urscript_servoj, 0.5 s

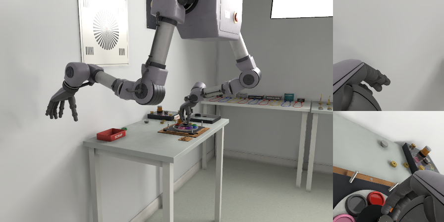R joints -28 13 103 -12 -45 40, 311 -376 66, -1 0 -100, 91 -42 -1, 28, tips 15 25 125, 22 68 125, 5 68 125, -11 41 62, -27 38 56. L joints 5 9 102 8 -70 2, 511 317 190, 0 0 -100, -100 0 0, 96, tips 15 12 123, 26 -105 124, 5 -106 125, -16 -106 122, -40 -102 103. Torso joints 653. Base. Camera -474 1054 434, 53 -83 -19, -84 -54 0
servoj([-0.4831, 0.2204, 1.8057, -0.2077, -0.7791, 0.6971]) # right
rq_move(180) # right
set_thumb([0.015, 0.025, 0.125]) # right
set_index([0.022, 0.068, 0.125]) # right
set_middle([0.005, 0.068, 0.125]) # right
set_ring([-0.011, 0.041, 0.062]) # right
set_little([-0.027, 0.038, 0.056]) # right
servoj([0.0924, 0.1536, 1.7852, 0.1400, -1.2300, 0.0345]) # left
rq_move(0) # left
set_thumb([0.015, 0.012, 0.123]) # left
set_index([0.026, -0.105, 0.124]) # left
set_middle([0.005, -0.106, 0.125]) # left
set_ring([-0.016, -0.106, 0.122]) # left
set_little([-0.040, -0.102, 0.103]) # left
set_torso([0.653])
set_base([0.000, 0.000, 0.0000])

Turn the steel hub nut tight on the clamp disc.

servoj([-0.4569, 0.6078, 1.8164, 0.9821, -0.7827, -0.7240]) # right
rq_move(179) # right
set_ring([-0.012, 0.040, 0.065]) # right
set_little([-0.027, 0.038, 0.060]) # right
servoj([0.0929, 0.1536, 1.7850, 0.1388, -1.2292, 0.0344]) # left
